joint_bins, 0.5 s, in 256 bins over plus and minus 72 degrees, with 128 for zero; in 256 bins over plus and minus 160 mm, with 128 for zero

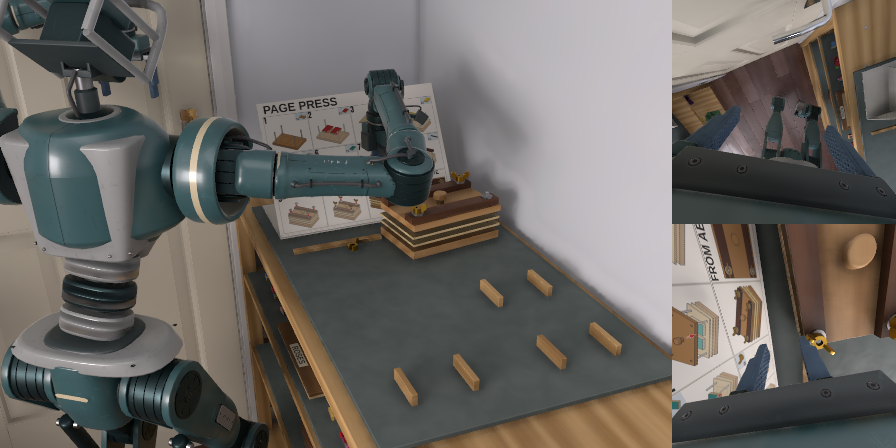R joints 68 72 -53 100 86 -107 73, 425 -415 125, 0 0 -100, -74 -67 0, 40. L joints 138 37 -107 100 -51 98 -120, 388 150 310, 0 0 -100, 0 -100 0, 110. Torso joints 370. Base. Camera -982 -743 708, 86 27 -43, 28 -96 -4

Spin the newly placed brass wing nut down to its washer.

125 136 129 126 130 130 120 92 128 128 128 128 128 128 128 255 128 128 128 128
